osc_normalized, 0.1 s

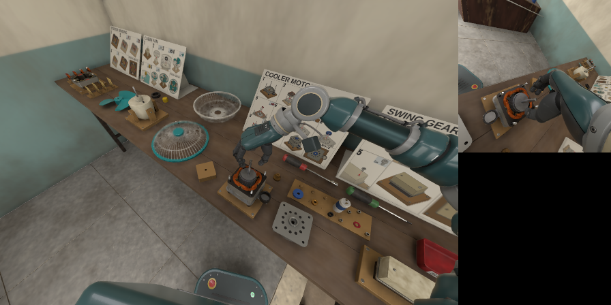R 426 6 183, -1 1 -100, -18 98 1, 38, tips 15 19 125, 24 72 125, 7 73 126, -10 40 66, -21 39 59. Base. Camera 130 13 567, 63 13 -76, 20 -98 0

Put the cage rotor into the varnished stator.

[0.000, 0.000, 0.000, 0.000, 0.000, 0.000, 0.36, 0.000, -0.021, 0.000, 0.000, -0.011, 0.000, 0.000, -0.008, 0.000, 0.000, 0.000, 0.000, 0.000, 0.000, 0.000, 0.000, 0.000, 0.000]
